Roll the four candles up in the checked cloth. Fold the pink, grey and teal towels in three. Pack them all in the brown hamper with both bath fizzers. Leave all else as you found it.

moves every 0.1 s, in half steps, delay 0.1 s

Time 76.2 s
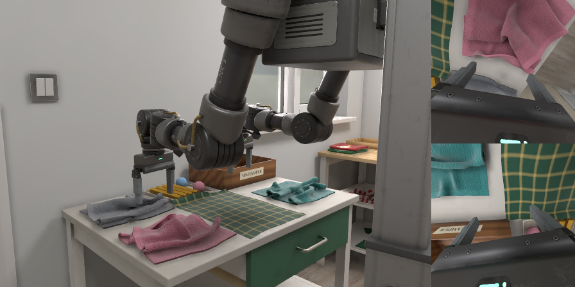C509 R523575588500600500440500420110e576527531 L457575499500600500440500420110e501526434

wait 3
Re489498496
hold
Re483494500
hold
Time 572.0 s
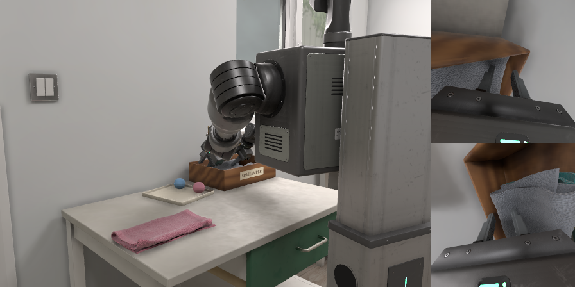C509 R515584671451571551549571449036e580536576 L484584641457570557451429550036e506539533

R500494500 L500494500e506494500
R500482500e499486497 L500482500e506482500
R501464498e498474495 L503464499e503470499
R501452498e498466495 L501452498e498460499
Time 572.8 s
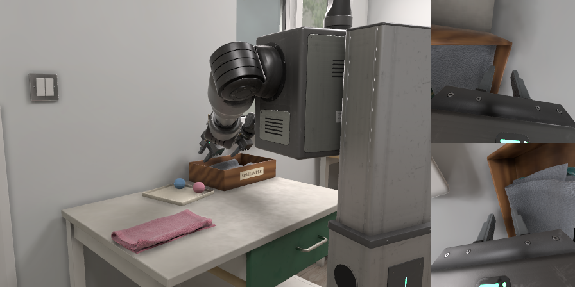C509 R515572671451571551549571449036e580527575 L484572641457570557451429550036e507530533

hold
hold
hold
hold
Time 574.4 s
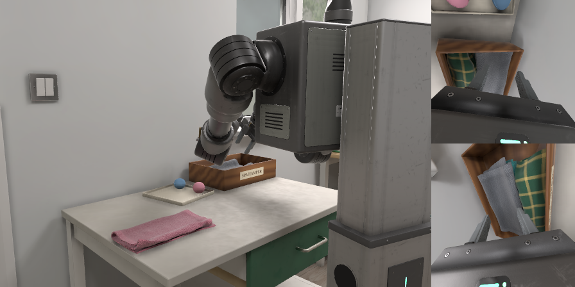C509 R528562640460582541554557438058e584549557 L494563619470583546445445563058e499541524

R515502415488516504500 L501502444490520498500
R512504412488520504500 L497504443490522498500
R510504411488522504500 L494502439490526498500
R507506408487524506500e552524499 L491504436492528499500
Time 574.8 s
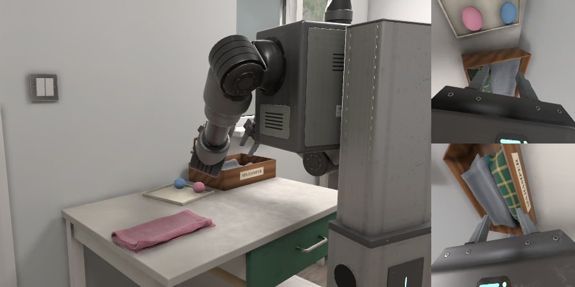C509 R531563623463584540544554428058e591558551 L494563608478587544454451574058e496549516

R503504406486526507500 L489504435492532499500
R502506404484528507500 L487506436492534499500
R502508399484532507500 L484506433491536501500
R500508403484532508500 L481506434491536501500
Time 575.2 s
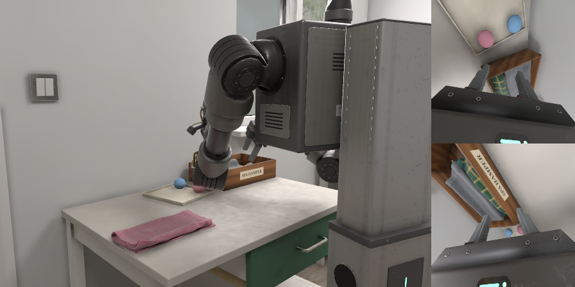C509 R531564603466586539526548416058e602562552 L491564594489589543473455585058e497557507

R499508418486528507500 L482506443493532501500
R499504439490520504500 L486504460495524502500
R498502467495512502500 L491502479497514501500
hold
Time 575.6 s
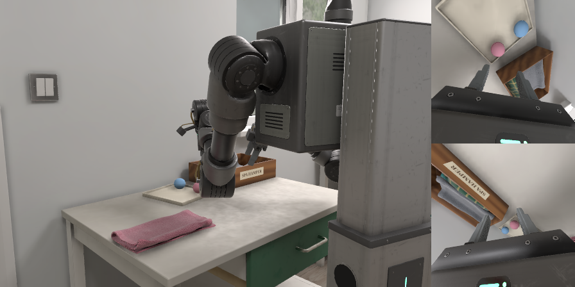C509 R531565587469587538509542410058e608562555 L488565584496591541492459591058e501562501

R500502500
L502500501
hold
hold
hold
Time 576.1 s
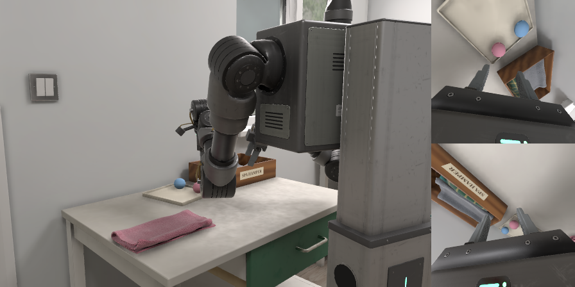C509 R531565587470588538508542409058e608562556 L488565583497591541492459591058e502563501

B500500506
B500500518
B500500532
R496500499 L497500497 B500500544
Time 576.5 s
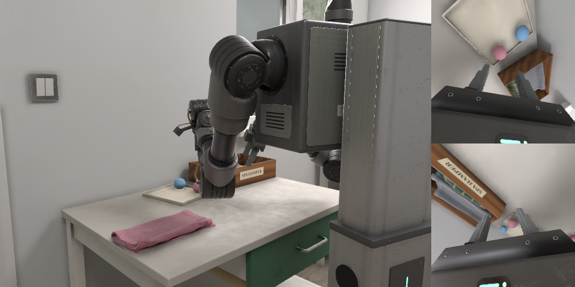C509 R528565586468588536511542410058e606562556 L484565581495591541489459591058e501563500

B500500554
L497500497 B500500563
R499498497 L498500499500498500500 B500500570
B500500575
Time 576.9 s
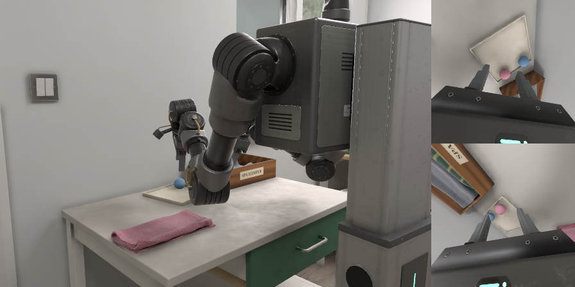C509 R507565575463588531526542413058e591562559 L465565563489591539474459588058e496563487

L499500497 B500500577
B500500579
R500500500 B500500577
B500500574
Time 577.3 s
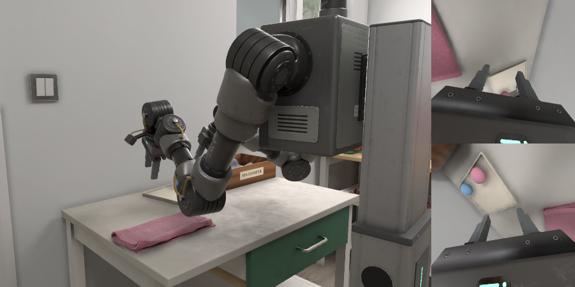C509 R483565556457588522545542421058e569562559 L445565534480591536455459579058e492563468

B500500568
R502500501498500499500 B500500559
L501500503 B500500550
B500500539
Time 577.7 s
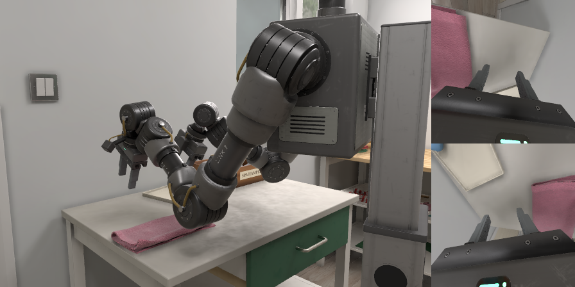C509 R467565535454588512559541431058e549562555 L433565507474591531440459569058e493563450

L501498503 B500500527
L501498503 B500500514
R503500503 L502500505500502500500
hold
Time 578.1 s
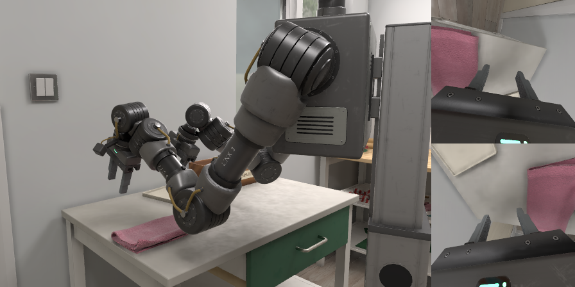C509 R462565527453588509564541435058e541562551 L431565497471591529436459565058e494563443

hold
R500498500
hold
hold
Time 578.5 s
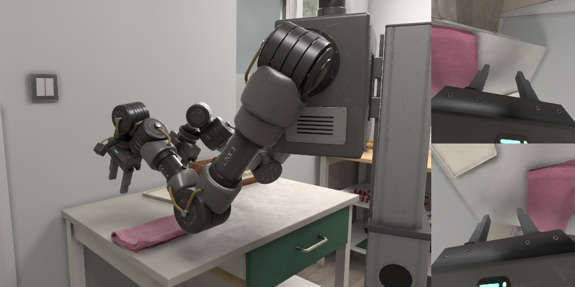C509 R462565528453588509564541435058e542562552 L431565498472591530436459565058e494563443

L500498500
hold
hold
R501502498500500500503 L501502498500500500503
R507516492498500495500 L507516492495500496500
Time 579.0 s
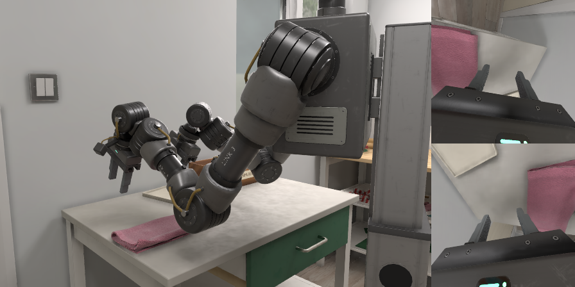C509 R462565528453588509564541435058e541562552 L431565498472591530436459565058e494563443

R513532484494500489500 L516532483490500492500
R521550474490502483500 L522550472486498486500
R526562467487502480500 L526562467483498482500
R526566467487502478500 L526568467481500482500
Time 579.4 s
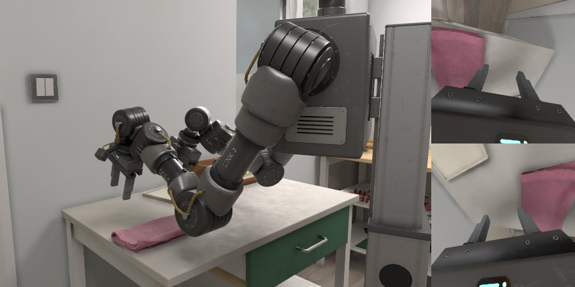C509 R465571525459591506566534433061e543564548 L434571495477594524434466567061e495564441

R522564472487500478500 L525566471483500484500
R520562478489500480500 L520560478484500485500
R518558481490502483500 L518556483484500485500
R514552486492502484500 L513552488487500488500
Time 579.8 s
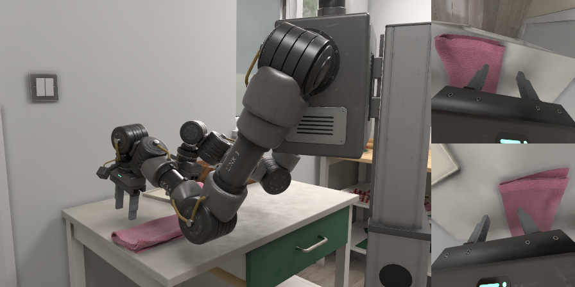C509 R469584519474596497570517430061e547568538 L438584489488598512431483570061e498567438

R510544491493500486500 L510544491490500492500
R505532493495500491500 L505534493494500493500
R503522497 L501522498495500496500
R502512501499500497500 L500512500
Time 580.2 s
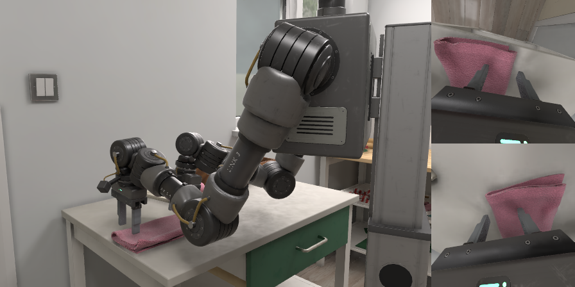C509 R472594517483598492570506429061e549570532 L441594487495600505430493571061e498567437

R499506502 L499506502
R500502500500500500500
R500500500
hold
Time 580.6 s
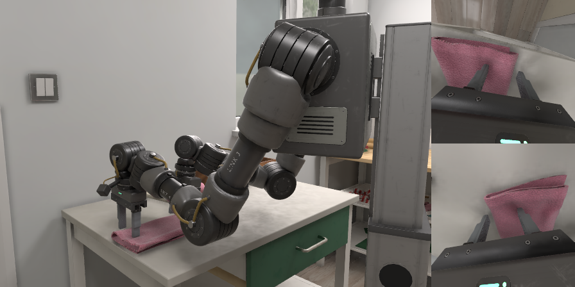C509 R472595517484598491570505429061e549570531 L441596487496600504430495571061e498567437

hold
hold
R500502500 L500502500
hold
R500504500
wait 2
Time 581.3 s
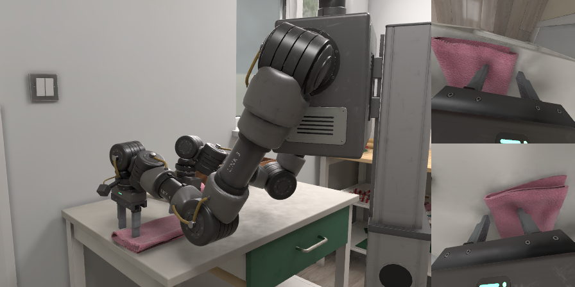C509 R472596517484598492570505429061e550570531 L441596487496600504430494571061e498567437

hold
R497502503 L499502504
R493502508 L494502509501500498500
R486504514501500498500 L488502514499500497500
R481504520500500496500 L482504519497500497500
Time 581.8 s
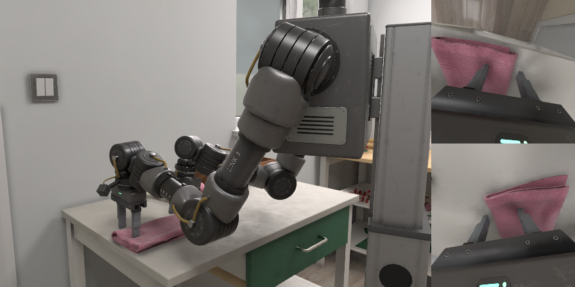C509 R471596517484598491570505429061e549570531 L440596487496600504430495571061e498567438

R478504523500500496500 L478504521497500497500
R476506523499500493500 L478504523497500497500
R476504523499500493500 L478504523495500496500
R478504523499500493500 L478504521493500495500
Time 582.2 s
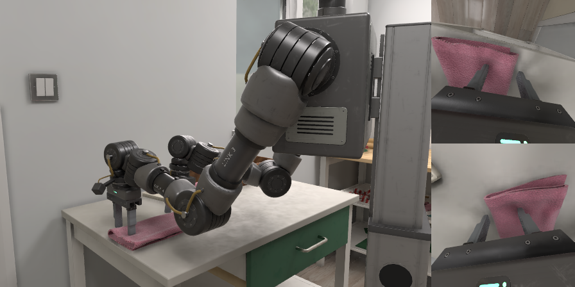C509 R467596521488599490570501429061e545568530 L436596491499600501430499571061e494563442

R478506523497500492500 L478504523494500493500
R478506523496500490500 L478504523492500493500
R481506520496500490500 L479504520492500493500
R485504516496500490500 L484504513494500493500
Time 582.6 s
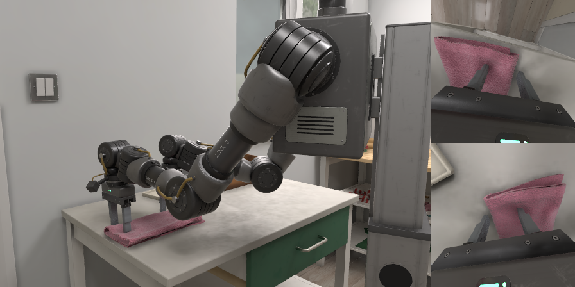C509 R463597526495599488570495429061e538564529 L432597496504600496430506571061e488556449

R490502509 L492502510497500497500
L496502505498500499500
R499502502
R499504502 L500502500
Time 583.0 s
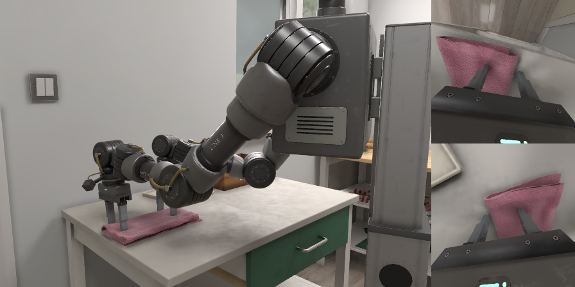C509 R461597528500599485570489429061e534561529 L430597498508599492430511571061e484551452

hold
R497502501500500500500
hold
hold
